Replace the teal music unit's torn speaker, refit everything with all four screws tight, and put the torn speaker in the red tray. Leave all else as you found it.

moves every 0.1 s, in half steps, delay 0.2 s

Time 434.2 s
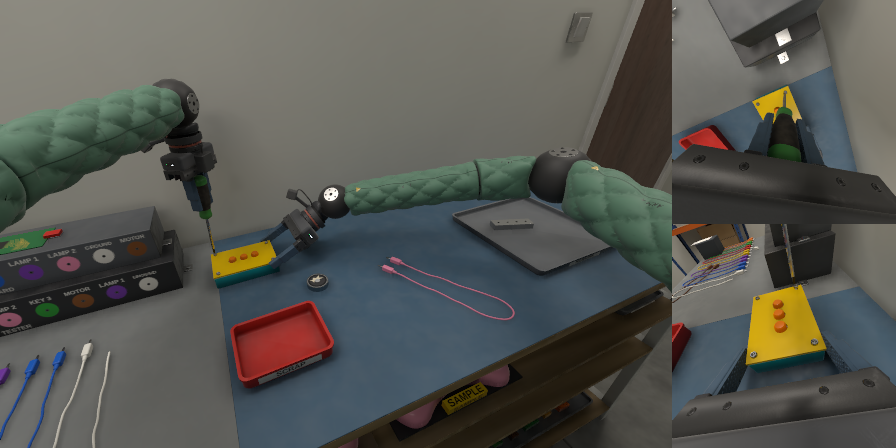C531 R450616410419547465461501592100e617566404 L420580406500600500513500599029e414530279

L498506503502382501500
L499504502500432500500
L501504496500520500500
L503500492500588500500e500528516
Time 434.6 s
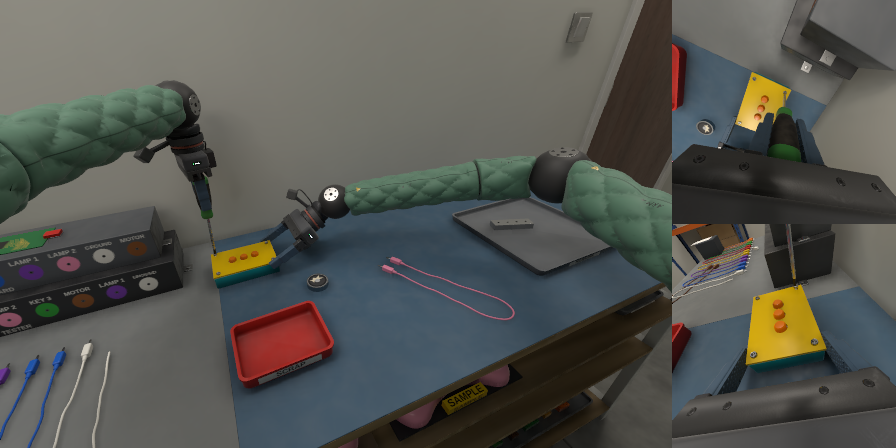C531 R450616410419547465461501592100e617566404 L420581408500600501437500578029e416527280

L503500490500612500500e499530517
L500500490498616499500e500530516
L499500489498616499500e499532514
L497500490498618499500e500530513
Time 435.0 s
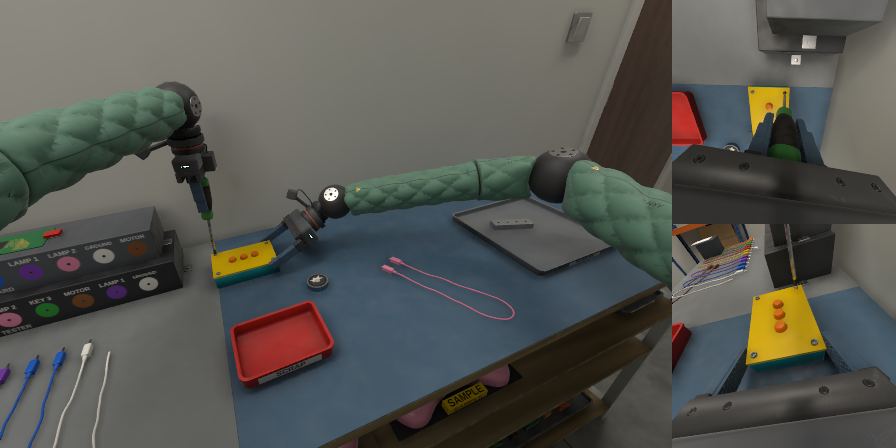C531 R450616410419547465461501592100e617566404 L421581407500600500490500600029e414529279

L497500490499618502500e500532516
L496500492499614502500e502532520
L495500493499614502500e502532520
L494500495500616500500e502530517
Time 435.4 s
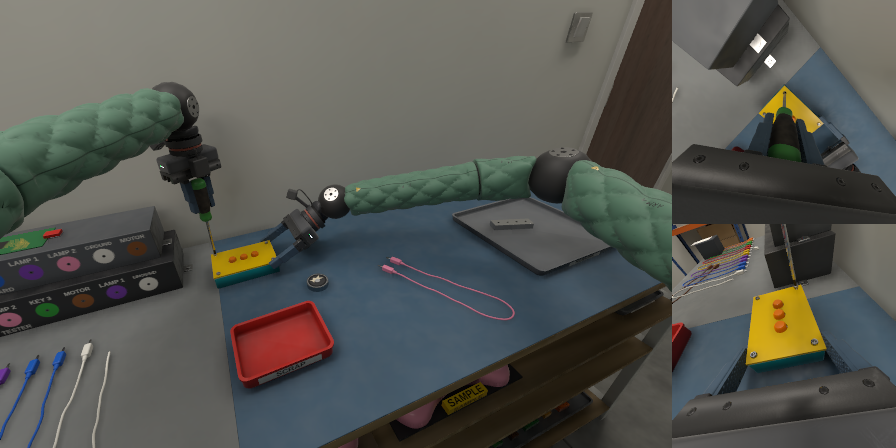C531 R450616410419547465461501592100e617566404 L420581406500600500567500574029e412532278

L494500495500616500500e504528521
L492500497500616500500e505528519
L494500498500614500500e507526521
L493500499500614500500
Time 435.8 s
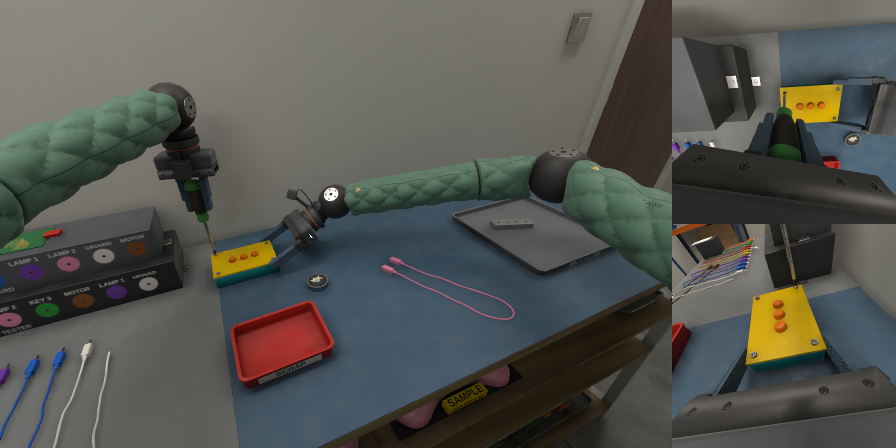C531 R450616410419547465461501592100e617566404 L419581405500600500600500500029e411536278

L494500501500616500500e508526525
L496500502500616500500
L498500503500616503500e511522524
L499500504500618500500
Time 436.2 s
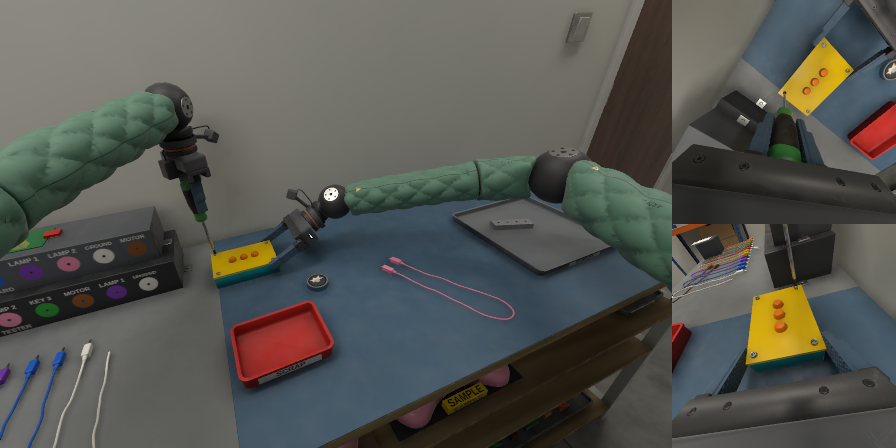C531 R450616410419547465461501592100e617566404 L417581406500600500569500428029e410539279

L499500504500614500500e513520526
L500500503500616500500
L503500502500614500500e513518523
L503500502500614500500
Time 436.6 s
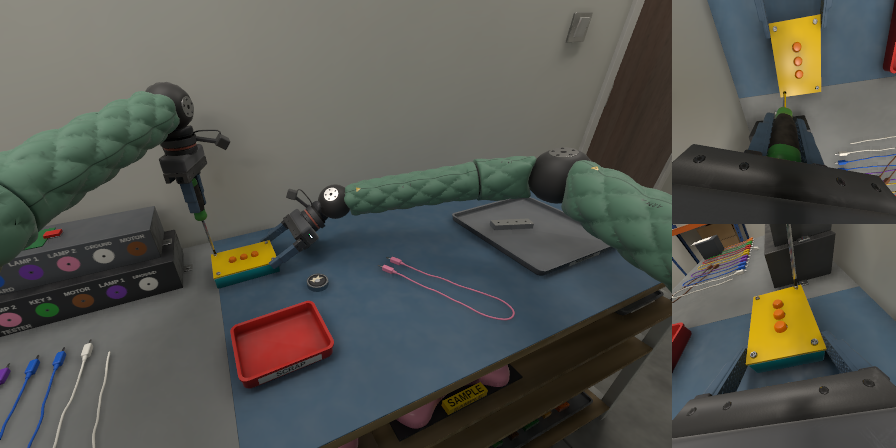C531 R450616410419547465461501592100e617566404 L417581407500600500492500400029e411541280

L506500502500616500500
L504500501500590500500e513518523
L504500498500544500500
L502500497500512500500
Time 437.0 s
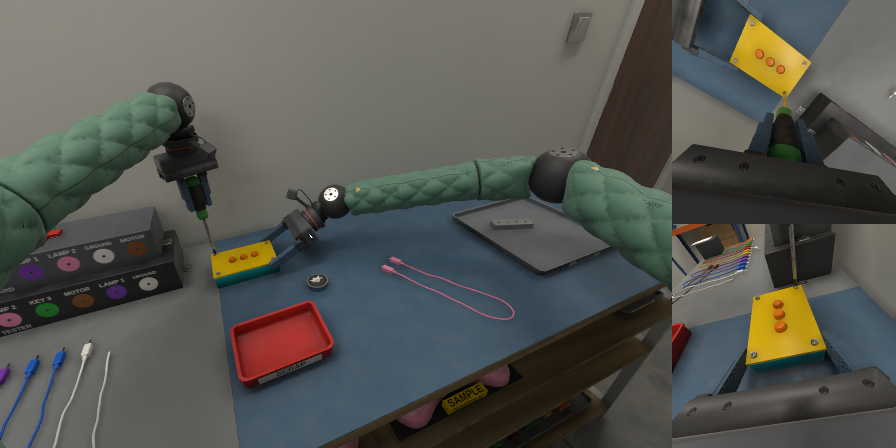C531 R450616410419547465461501592100e617566404 L418581408500600501422500437029e411543281

hold
hold
L498494496497460500500
L497488495497420500500
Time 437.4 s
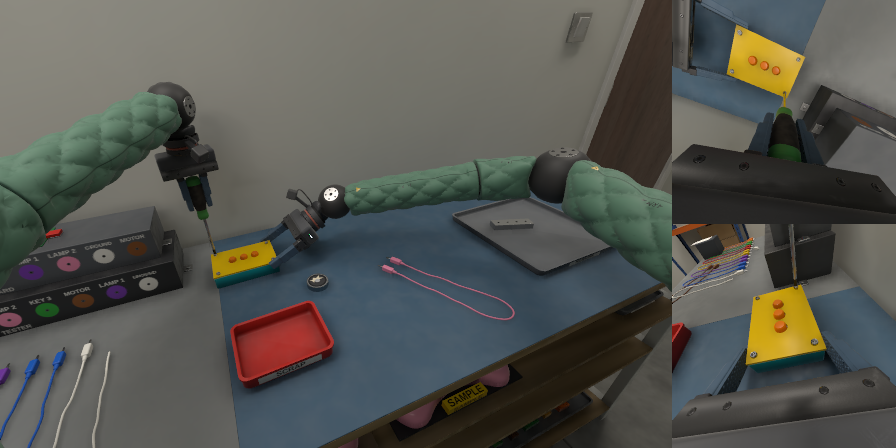C531 R450616410419547465461501592100e617566404 L418581408500600501415501447029e411543281

L496488492500394500500e510498516
L499492492500388500500e510494510
L499494492500388500500e510498513
L499494492500390500500
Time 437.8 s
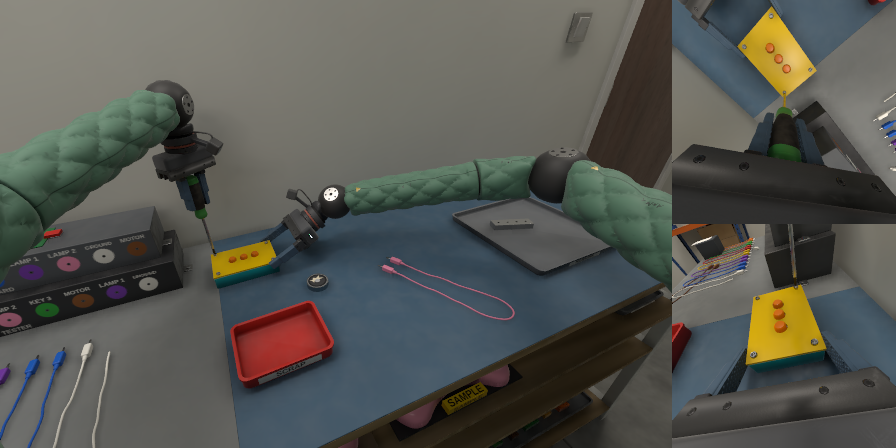C531 R450616410419547465461501592100e617566404 L417580407500600500458500409029e411542281

L500496490500388500500e507502511
L503498490500388500500e508498512
L505496491500390500500e510498513
L505496491500390500500e508502512
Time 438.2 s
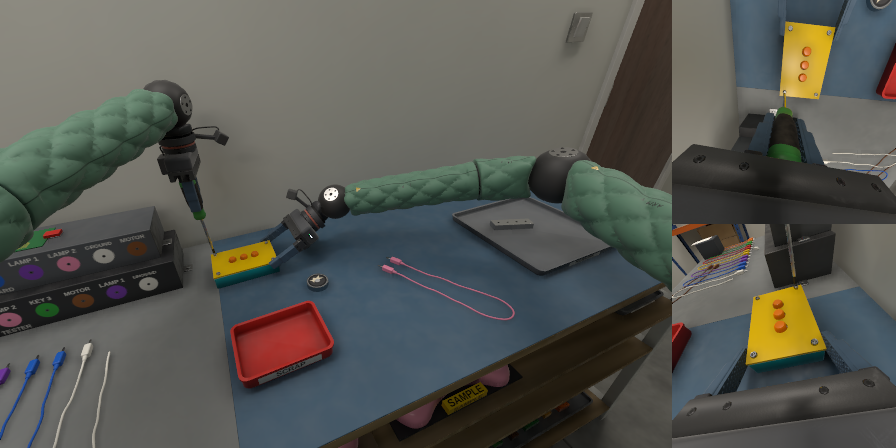C531 R450616410419547465461501592100e617566404 L417580406500600500536500407029e411540280

L505494494500390500500e510500513
L508496493500390500500e512498517
L508496496500390500500e513498518
L508496496500390500500e512502517
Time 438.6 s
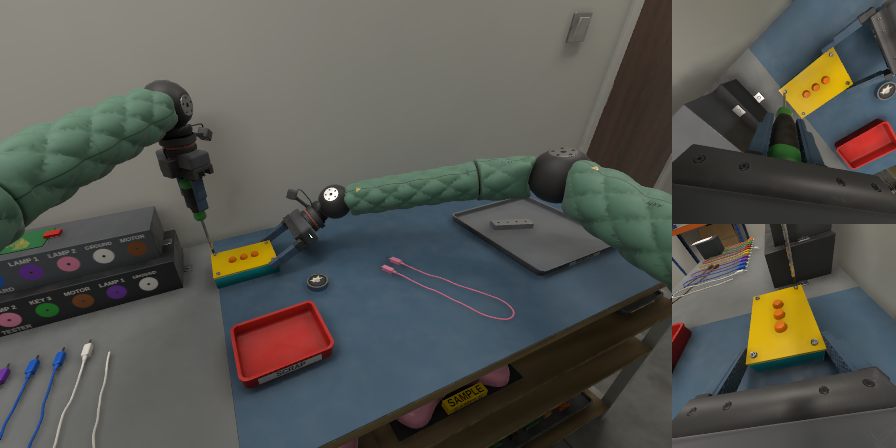C531 R450616410419547465461501592100e617566404 L418580405500600500592500460029e411537278

L508494499500388500500e515498520
L508498499500384500500
L508496503500382500500e518496522
L508496503500382500500e518496522
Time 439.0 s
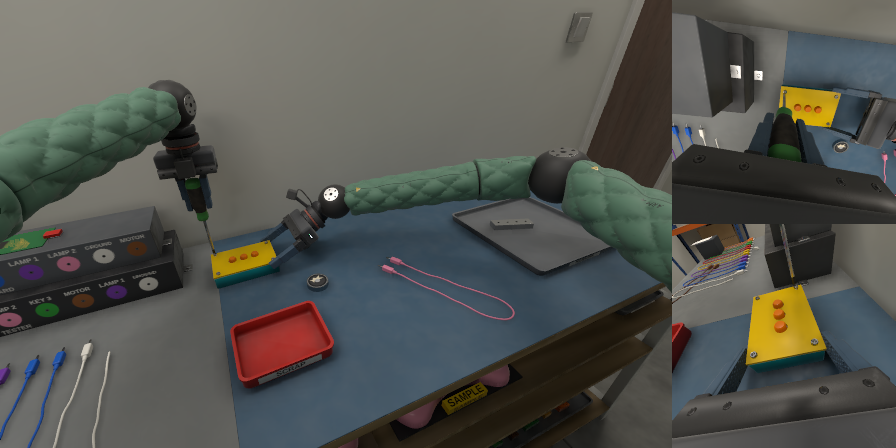C531 R450616410419547465461501592100e617566404 L419580405500600500596500528029e411534278

L506496505500382500500e520494523
L505496504502384501500e518498522
L502496504502384501500
L502496504500384500500e520500526
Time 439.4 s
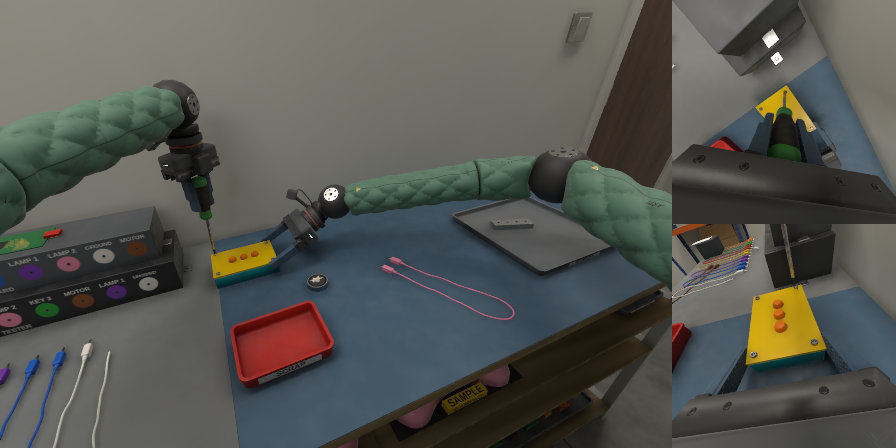C531 R450616410419547465461501592100e617566404 L420580406500600499533501594029e413531279

L499500504500384500500
L496504505500382500500e520498526
L497506500
L501504496500522500500
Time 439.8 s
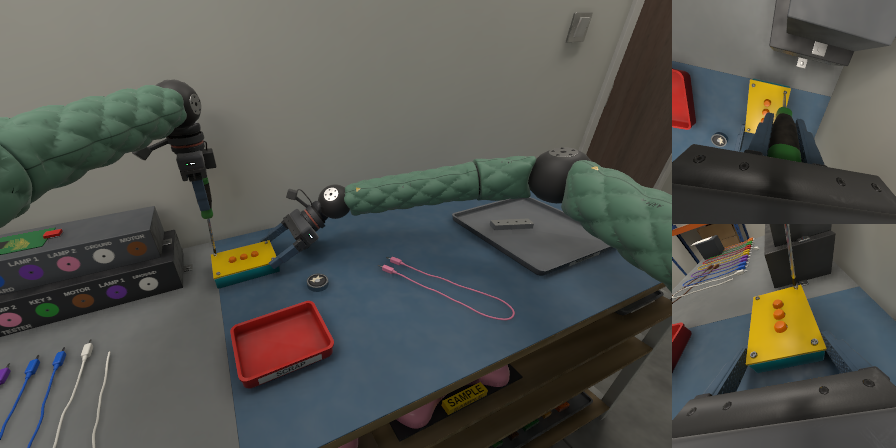C531 R450616410419547465461501592100e617566404 L421580407500600499462501592029e415528280

L505502491500590500500e501530518
L503500490500612500500e499530517
L500500490500616500500e498532516
L499500489498614499500e498536516
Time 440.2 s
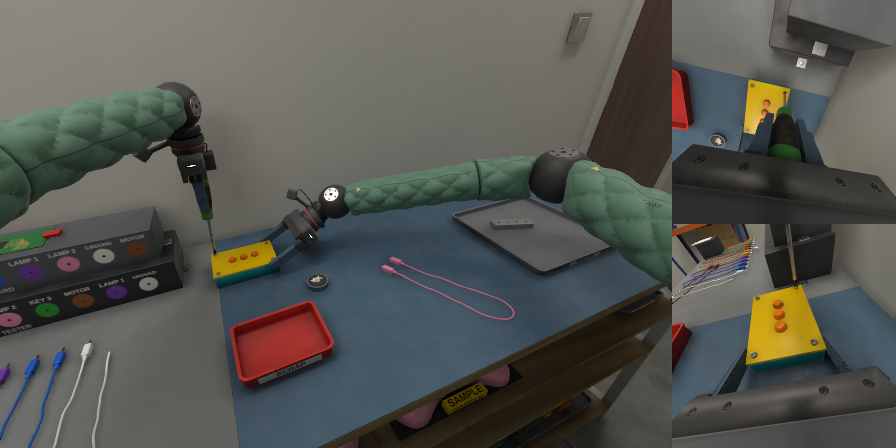C531 R450616410419547465461501592100e617567404 L421581407500600500471500596029e415528280

L497500490500618500500e497534513
L497500490500618500500e500530516
L496500492499614502500e502530517
L495500493499616502500e502530520
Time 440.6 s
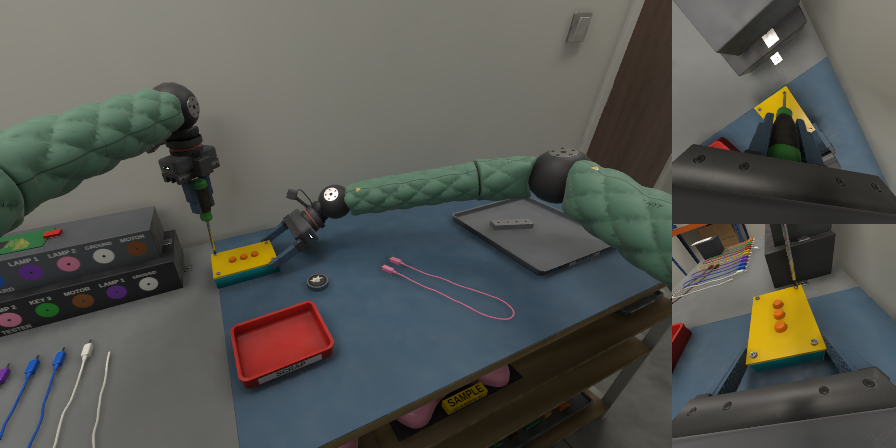C531 R450616410419547465461501592100e617566404 L420581406500600501550499586029e412532278

L494500495499616502500e504528521
L492500497500614500500e503530518
L492500497500614500500e505528522
L493500499500616500500e507526521
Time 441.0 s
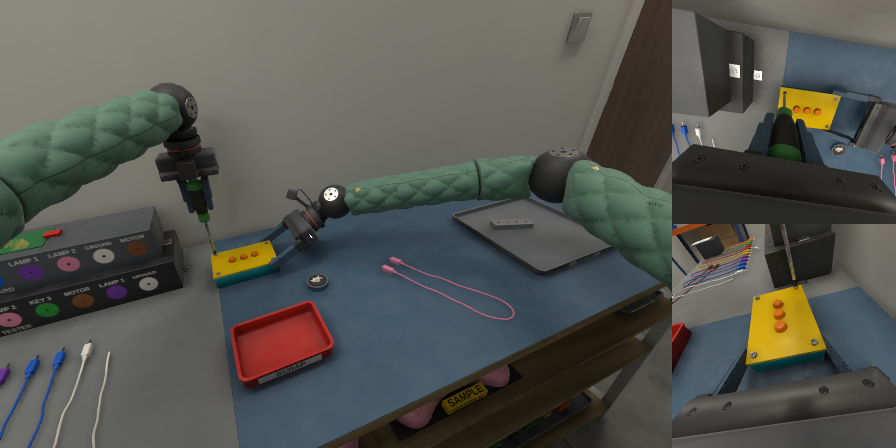C531 R450616410419547465461501592100e617566404 L419581405500600500598500521029e411535278

L494500501500616500500
L494500501500614500500e508526522
L496500502500616500500
L498500503500618500500e511522524
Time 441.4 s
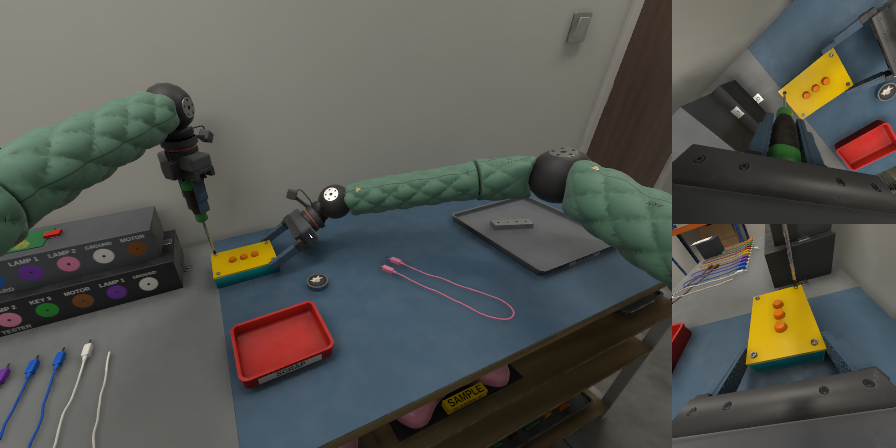C531 R450616410419547465461501592100e617566404 L418581405500600500582500443029e411538279

L499500502500616500500
L500500503500616500500e511524524
L500500503500614500500
L502500504500614500500e514520527
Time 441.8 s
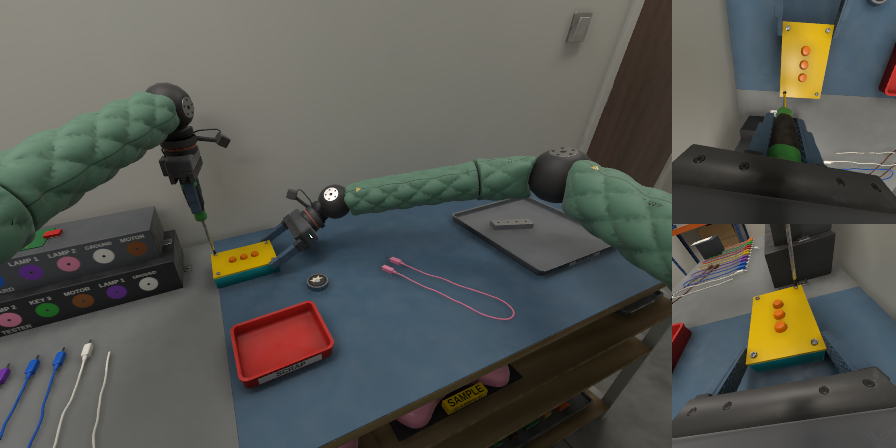C531 R450616410419547465461501592100e617566404 L417581407500600500513500401029e411540280

L503500502500614500500
L506500502500616500500e514518527
L504500501500590500500
L504500498500548500500
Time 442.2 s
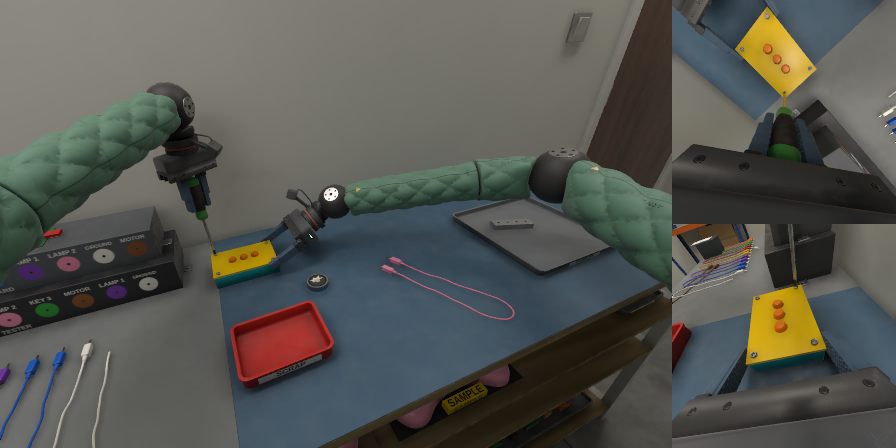C531 R450616410419547465461501592100e617567404 L417581408500600501436501423029e411543281

hold
hold
hold
L498494496497462500500
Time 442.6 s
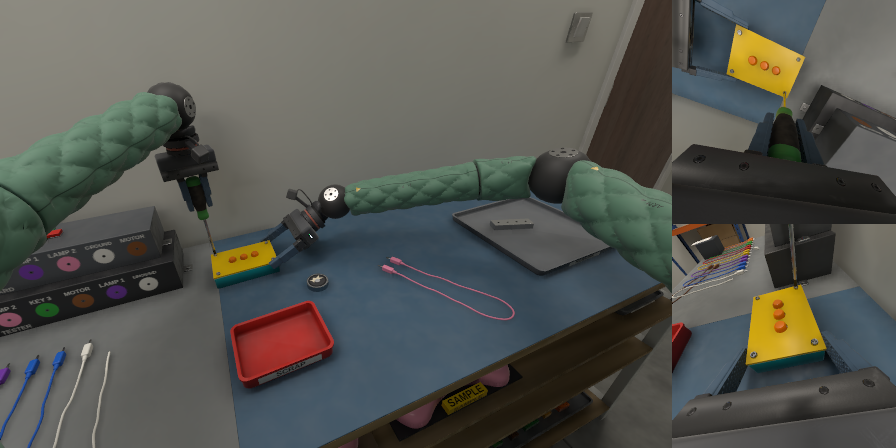C531 R450616410419547465461501592100e617567404 L418581408500600501416501446029e411544281

L495488496498420499500e515496520
L495488493500394500500e512494517
L497490490499388502500e510498513
L500494490499386502500e510500510
L500496490500386500500e508500512
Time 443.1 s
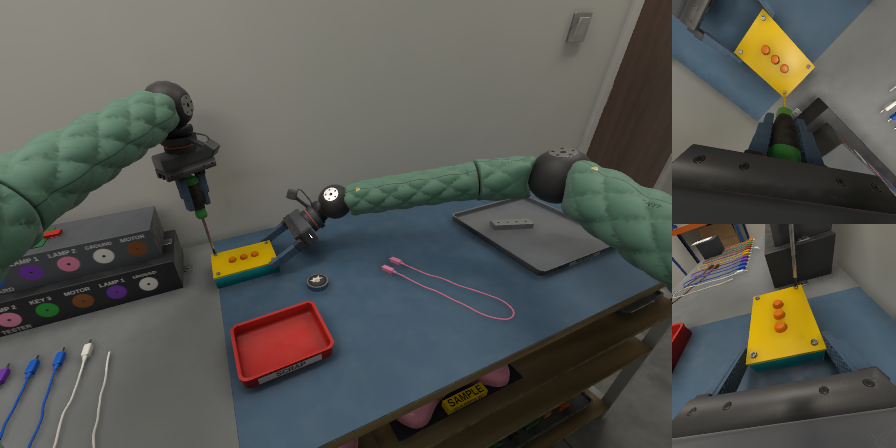C531 R450616410419547465460501592100e617566404 L417580408500600500448501415029e411542281

L502496491500388500500e508502509
L502498491500390500500e508502509
L505496491500390500500e508500512
L505496491500388500500e508502512
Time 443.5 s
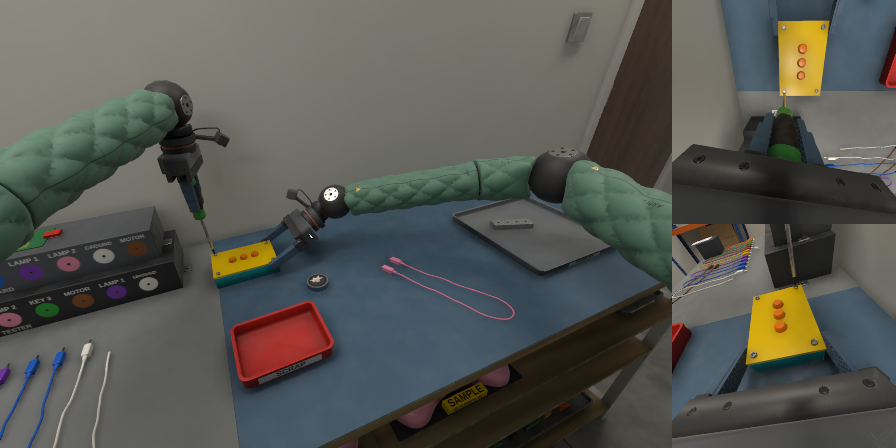C531 R450616410419547465461501592100e617566404 L417580406500600500526500404029e411540279

L506494492500388500500e510500513
L508496493500390500500e512500514
L508496496500388500500e513498516
L508498499500388500500e515498520
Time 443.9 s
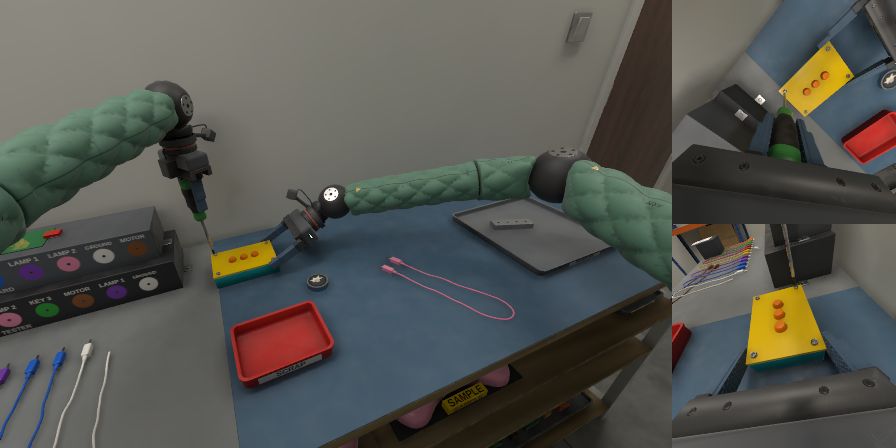C531 R450616410419547465461501592100e617566404 L418580405500600500587500451029e411537278

L508494499500388500500
L508496499500386500500e515498517
L507496501500384500500
L508496503502384501500e517498521
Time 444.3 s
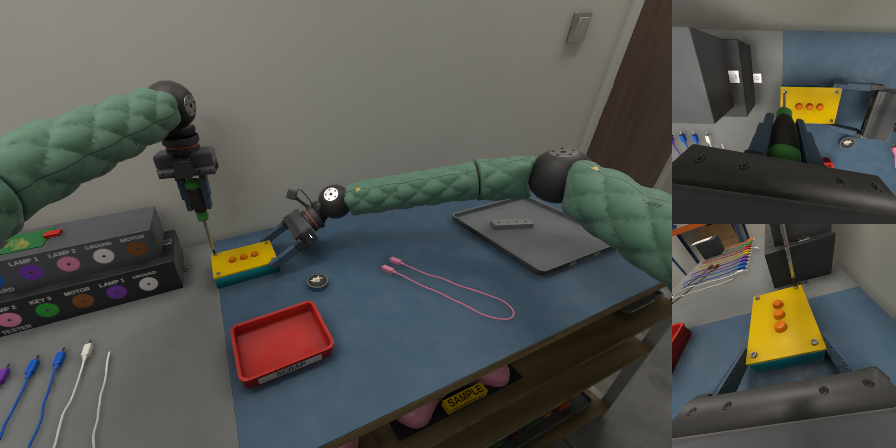C531 R450616410419547465461501592100e617566404 L419580405500600499596500529029e411534278

L506498505500382500500e518500525
L505494504500384500500e520496523
L502496504500382500500
L501496506502384501500e520496523
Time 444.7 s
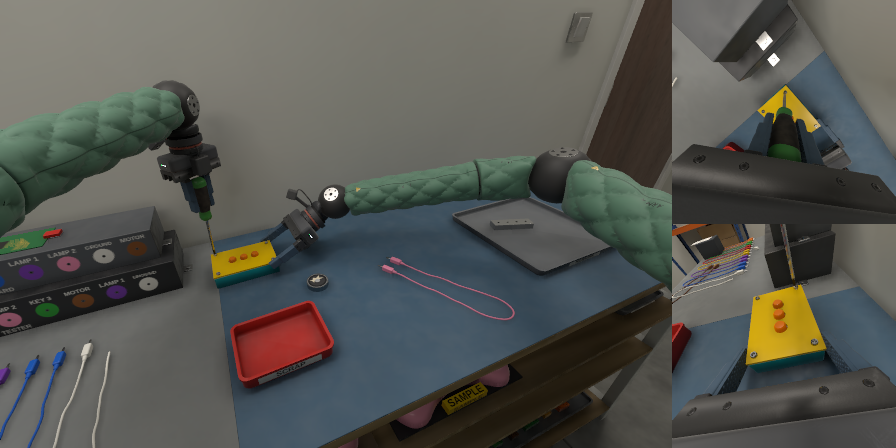C531 R450616410419547465461501592100e617566404 L420580406500600500544500590029e413531279

L498502506502384501500
L499504504502382501500e518500525
L499506502500432500500
L501502496500522500500
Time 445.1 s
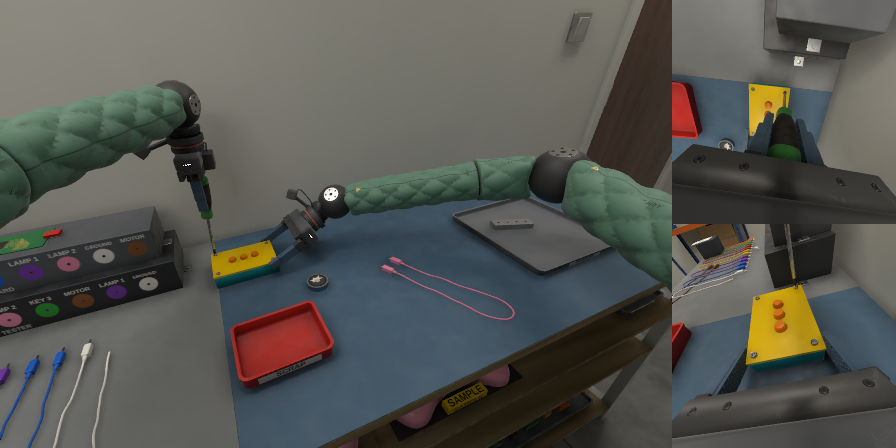C531 R450616410419547465461501592100e617566404 L420580408500600500462500593029e415528280

L502500491500588500500e499528514
L503500490500612500500e497530513
L502500488498616499500e499530514
L500500490498616499500e500530513
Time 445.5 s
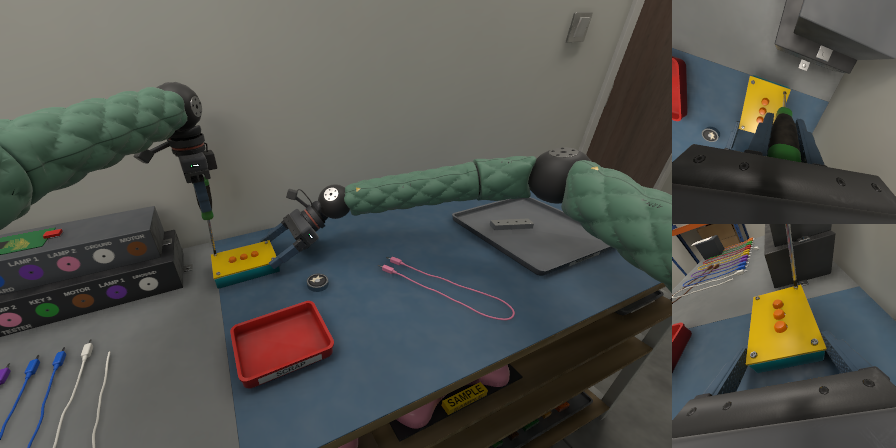C531 R450616410419547465461501592100e617566404 L421581407500600500461500592029e415528280

L497500490498616499500e500530513
L497500490498614499500e500532516
L496500492500618500500e499534517
L495500493499618502500e502532520
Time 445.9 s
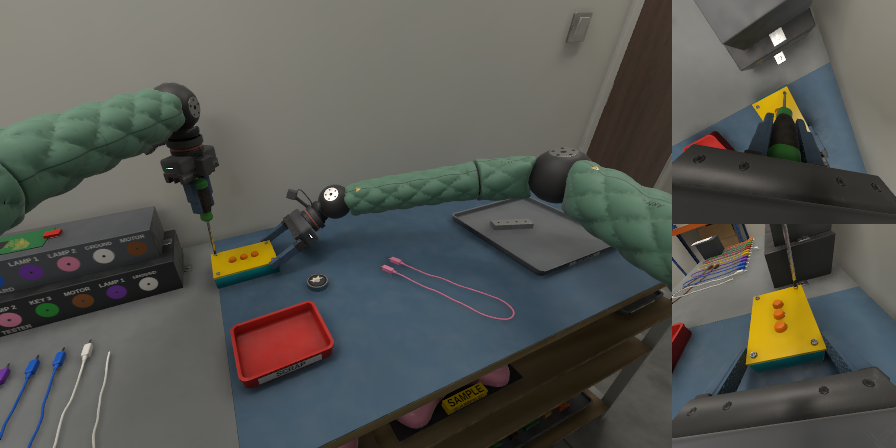C531 R450616410419547465461501592100e617566404 L420581406500600500541500591029e413531278

L494500495499616502500e504530521
L494500495500616500500e504528521
L492500497500614500500e503530518
L494500498500616500500e505530519
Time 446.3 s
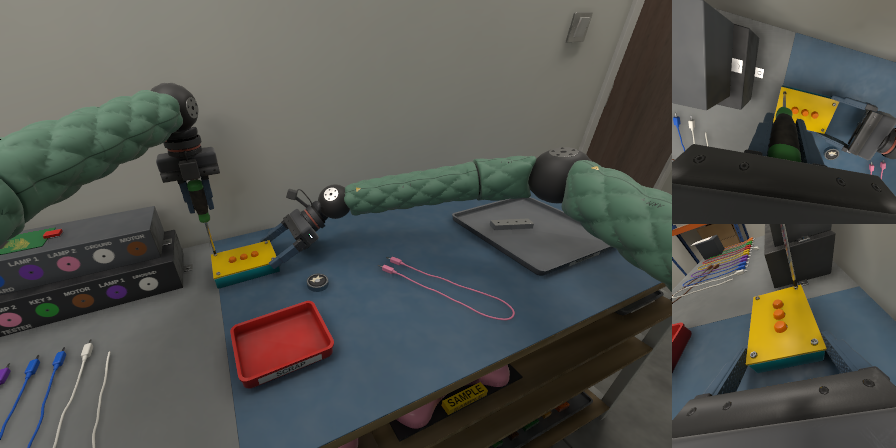C531 R450616410419547465461501592100e617566404 L419581405500600500595500530029e411535278

L493500499499614502500
L494500501499616502500e510524523
L496500502500616500500
L498500503500614500500e511522524
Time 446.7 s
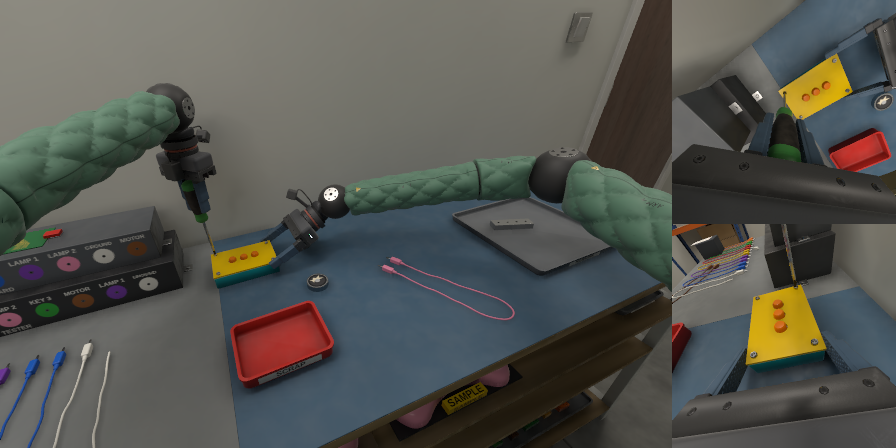C531 R450616410419547465461501592100e617566404 L418581405500600500587500451029e410538278

L498500503500614500500
L500500503500614500500e513520528
L500500503500616500500
L502500504500616500500e514520527
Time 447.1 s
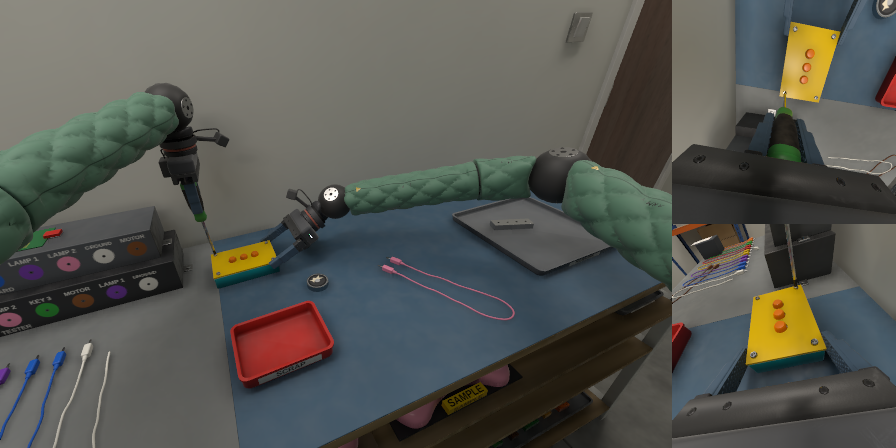C531 R450616410419547465461501592100e617566404 L417581406500600501523501403029e410541279

L503500502500616500500
L506500502499616502500e514520527
L504500501499592502500
L503500500499546502500
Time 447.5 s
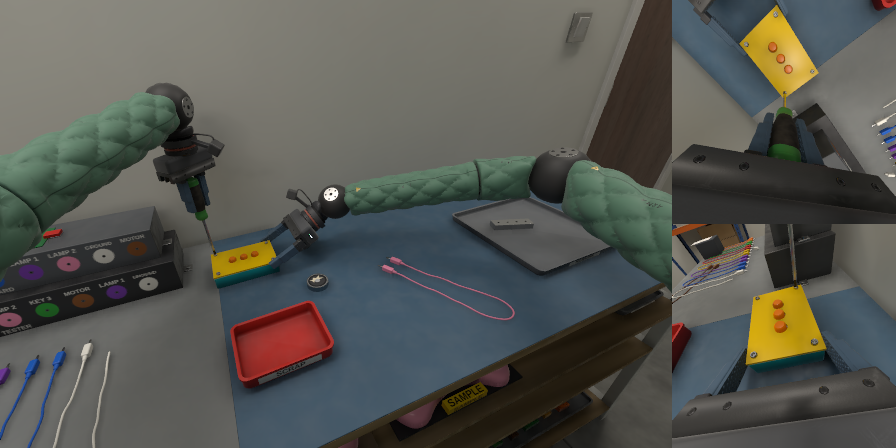C531 R450616410419547465461501592100e617566404 L417581408500600501444501417029e411543281

L502500497500512500500
hold
L500500497
L500496497498478499500
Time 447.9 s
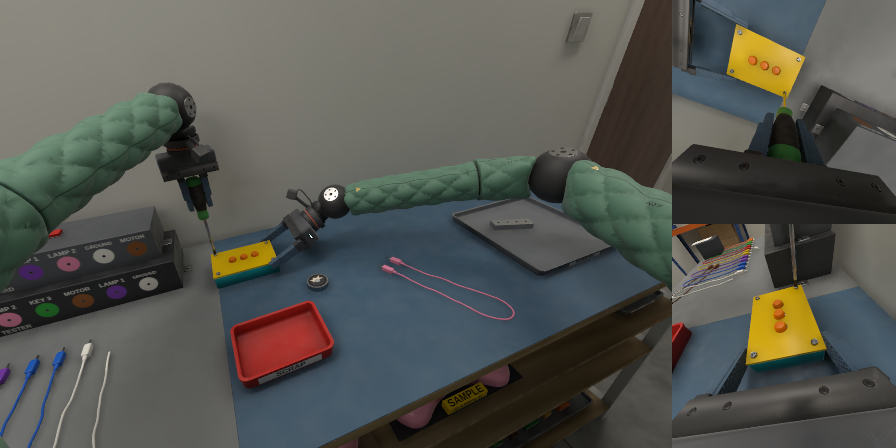C531 R450616410419547465461501592100e617566404 L418581408500600501416500446029e411544282

L498490496500442500500e513498518
L498488493499410502500e513494516
L496488492500392500500e510496513
L497494490500386500500e508500512
